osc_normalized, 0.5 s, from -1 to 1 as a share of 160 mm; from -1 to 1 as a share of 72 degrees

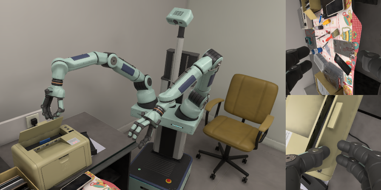R 809 -431 260, 35 5 -94, 7 -100 -3, 12, tips 0 -18 176, 15 16 178, -15 16 178. L 737 73 244, 77 -22 -59, -57 16 -80, 90, tips 0 57 177, 15 -55 178, -15 -55 178. Camera 1659 482 947, -84 -36 -41, -43 90 8

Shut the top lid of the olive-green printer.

[0.058, 0.273, -0.205, -0.150, 0.072, -0.046, 0.83, 0.000, -0.007, 0.004, 0.000, 0.000, 0.000, 0.000, 0.000, 0.000, 0.000, 0.000, 0.000, 0.000, 0.000, 0.000, -0.18, 0.000, 0.000, 0.000, 0.000, 0.000, 0.000, 0.000, 0.000, 0.000]
